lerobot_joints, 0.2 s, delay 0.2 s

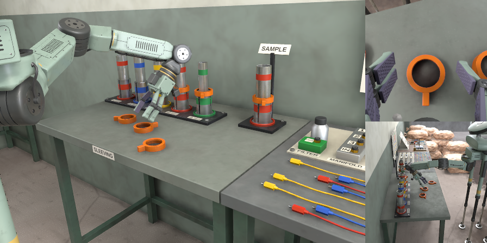R joints -37 109 113 78 56 113 -14, 680 77 52, -62 22 -76, 33 94 1, 87. Torso joints 618. Base. Camera -59 -757 412, 71 62 -34, 65 -76 -5
{"j1.pos": -37.5, "j2.pos": 108.9, "j3.pos": 112.7, "j4.pos": 77.5, "j5.pos": 56.5, "j6.pos": 113.2, "j7.pos": -14.0, "grip.pos": 73, "t1.pos": 617.9, "forward.pos": 0.0, "left.pos": 0.0, "turn_left.pos": 0.0}

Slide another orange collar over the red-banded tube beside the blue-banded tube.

{"j1.pos": -37.5, "j2.pos": 108.2, "j3.pos": 113.2, "j4.pos": 77.7, "j5.pos": 56.9, "j6.pos": 112.4, "j7.pos": -14.2, "grip.pos": 73, "t1.pos": 618.3, "forward.pos": 0.0, "left.pos": 0.0, "turn_left.pos": 0.0}
